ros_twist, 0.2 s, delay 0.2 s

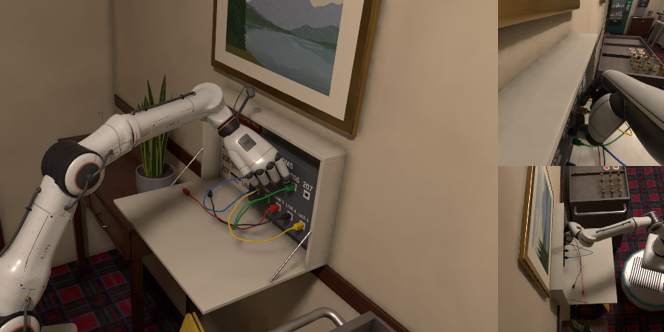R 740 289 189, 53 19 -82, 30 -95 -3, 9, tips 22 43 155, 27 86 157, 9 63 94, -14 60 82, -31 58 76. Base. Camera 297 -846 821, 27 86 -44, 96 -26 7

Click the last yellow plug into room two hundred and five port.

twist: {linear: {x: -0.019, y: -0.008, z: 0.004}, angular: {x: -0.01, y: 0.04, z: 0.03}}
gripper: {position: 0.009}
thumb: {thumb_x: -0.002, thumb_y: 0.022, thumb_z: 0.000}
index: {index_x: 0.000, index_y: 0.000, index_z: 0.000}
middle: {middle_x: 0.000, middle_y: -0.003, middle_z: 0.009}
ring: {ring_x: 0.000, ring_y: -0.008, ring_z: 0.017}
little: {little_x: 0.000, little_y: 0.000, little_z: 0.000}
cmd_vel: {linear: {x: 0.000, y: 0.000}, angular: {z: 0.00}}
